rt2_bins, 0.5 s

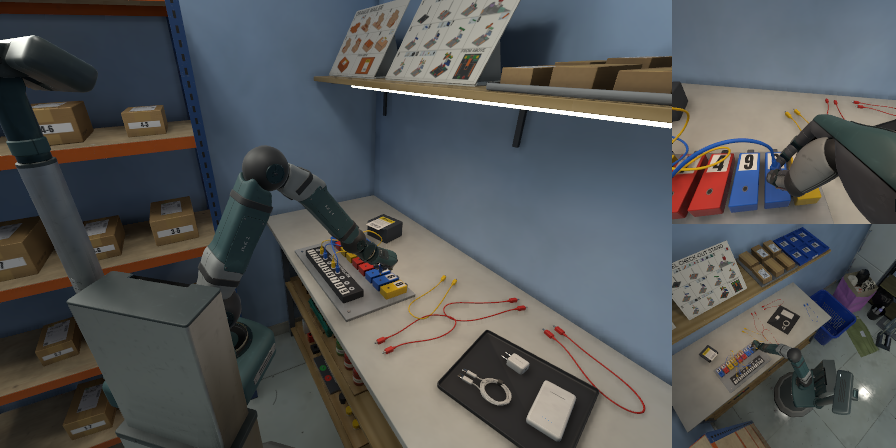R 520 -323 95, 49 19 -85, 25 -97 -7, 2, tips 17 33 124, 16 55 126, 7 45 63. Base. Camera -438 -438 742, 86 25 -45, 26 -96 -3

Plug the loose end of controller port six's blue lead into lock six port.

0 128 128 121 128 129 129 255 128 128 128 128 128 128 128 128 128 128 128 128
